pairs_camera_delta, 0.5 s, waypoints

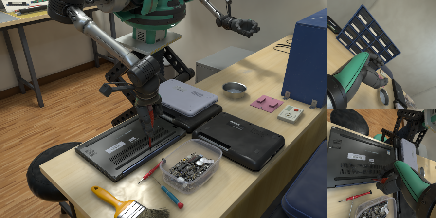R -40 67 864, 21 93 29, -19 -26 95, 10, tips 15 33 124, 24 58 125, 6 56 125, -10 44 56, -22 42 50. L 373 -357 1317, -19 52 -83, -98 -5 20, 42, tips 15 -18 124, 23 -75 126, 6 -75 125, -10 -40 66, -21 -39 60. Base. Camera 584, -2 -86 -51

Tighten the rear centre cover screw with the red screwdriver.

R: position x=+1 y=+2 z=+1 rotation rx=+0.8 ry=+12.9 rz=+7.6 grip=-9 thumb thumb_x=+0 thumb_y=+17 thumb_z=-6 index index_x=-2 index_y=-9 index_z=-3 middle middle_x=+0 middle_y=-6 middle_z=-3 ring ring_x=+0 ring_y=-1 ring_z=+0 little little_x=+0 little_y=+0 little_z=+0 | L: position x=+0 y=+0 z=+0 grip=+1 thumb thumb_x=+0 thumb_y=+0 thumb_z=+0 middle middle_x=+0 middle_y=+0 middle_z=+0 ring ring_x=+0 ring_y=+0 ring_z=-1 little little_x=+0 little_y=+0 little_z=+0 | base forward=+0 left=+0 turn_left=+0.0
